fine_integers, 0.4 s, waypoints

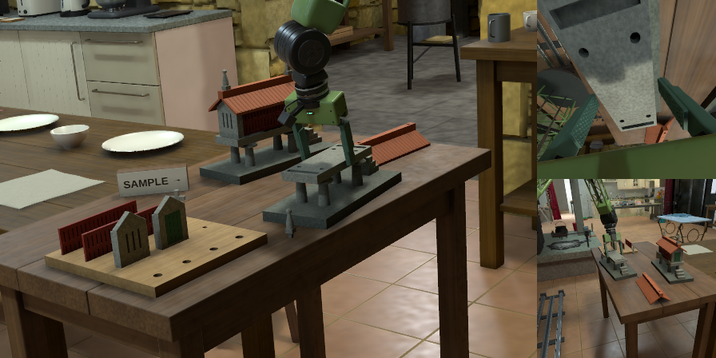R 794 62 79, -12 -25 -96, 90 -43 0, 92. Base. Camera 641 1798 548, 15 -95 -28, -99 -13 -8
79397,6243,7885,25144,15841,-3548,9221,0,0,0

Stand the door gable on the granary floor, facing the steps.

82320,9141,11188,25449,15729,-3135,9221,11,14,4
